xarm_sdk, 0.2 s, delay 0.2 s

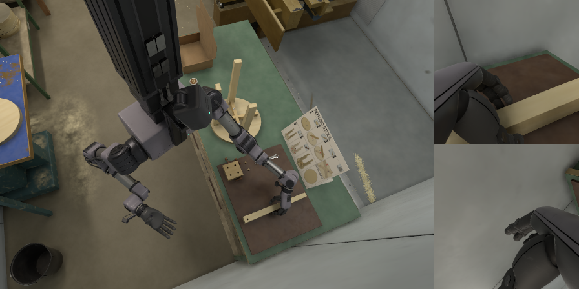R 310 -285 1244, 53 17 83, 81 18 -56, 96, tips 15 -12 123, 26 105 124, 5 106 125, -16 106 122, -40 102 103. L 597 255 914, -18 -47 -86, -91 42 -3, 44, tips 15 -17 124, 23 -76 125, 5 -77 125, -13 -77 122, -34 -77 109. Base. Camera 516 -221 2409, -26 30 -92, 67 74 5
right.set_servo_cartesian([309.9, -284.6, 1244.0, -34.1, -2.4, -75.7])
right.set_gripper_position(850)
right.move_thumb(15.1, -12.1, 123.1)
right.move_index(25.9, 105.4, 124.4)
right.move_middle(5.0, 106.3, 125.3)
right.move_ring(-16.1, 106.2, 121.7)
right.move_little(-39.7, 102.0, 103.2)
left.set_servo_cartesian([596.9, 254.7, 913.9, -177.8, -30.1, -115.7])
left.set_gripper_position(392)
left.move_thumb(14.9, -17.1, 124.3)
left.move_index(23.1, -76.3, 125.0)
left.move_middle(5.0, -76.6, 125.3)
left.move_ring(-13.4, -76.6, 121.7)
left.move_little(-34.3, -76.7, 109.1)
base.move(0.0, 0.0, 0.0)

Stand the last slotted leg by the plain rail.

right.set_servo_cartesian([309.9, -284.7, 1244.2, -34.1, -2.4, -75.7])
right.move_thumb(15.0, -12.0, 123.1)
right.move_ring(-16.1, 106.2, 121.8)
left.set_servo_cartesian([597.0, 254.7, 902.9, -177.8, -29.9, -115.6])
left.move_thumb(14.6, -16.8, 124.4)
left.move_index(23.3, -76.9, 125.5)
left.move_middle(5.0, -76.8, 125.2)
left.move_ring(-13.6, -76.1, 121.7)
left.move_little(-34.2, -76.8, 109.1)
base.move(-0.3, -0.1, 0.0)
